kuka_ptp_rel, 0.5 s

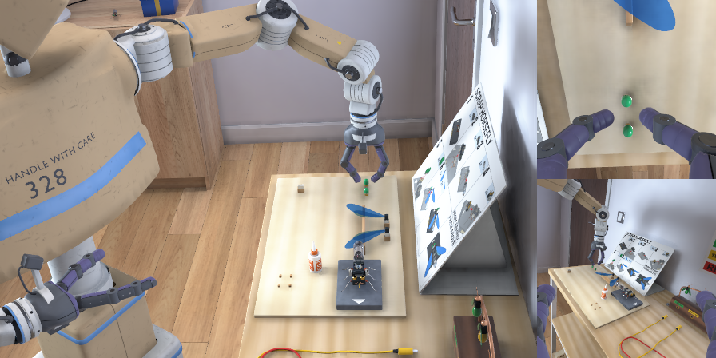R joints 10 46 -3 128 -53 22 139, 324 -120 329, 19 98 -7, 97 -17 15, 126, tips 0 -74 146, 0 74 147. L joints 89 71 -120 63 -61 13 115, 310 630 60, 0 0 -100, -87 -50 0, 23, tips 0 20 146, 0 -19 147. Torso joints 557. Base. Camera 1080 -645 1030, -54 64 -54, 80 59 -10

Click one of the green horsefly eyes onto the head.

L: PTP_REL {A1 -6.89, A2 -2.57, A3 0.66, A4 -2.88, A5 6.12, A6 1.19, A7 2.20}
L: GRIP(13.6)
L: SET_thumb({thumb_x 0.0, thumb_y -5.5, thumb_z -0.3})
L: SET_index({index_x 0.0, index_y 5.3, index_z -0.1})
